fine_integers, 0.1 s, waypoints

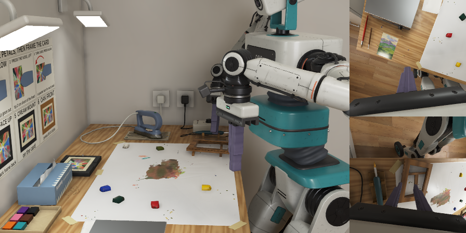R 124 -458 66, 21 37 -90, 45 79 43, 40. L 360 330 208, 0 0 -100, 12 -99 0, 0. Base. Camera 803 1374 617, -26 -94 -24, -96 27 -1
12441,-45770,6644,7612,28593,6382,3997,35969,33049,20775,31346,1953,-7,0,0,0,0

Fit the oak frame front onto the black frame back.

11953,-45632,3643,7511,28594,6248,3997,35879,33135,20781,31346,1949,-9,0,-12,-2,8
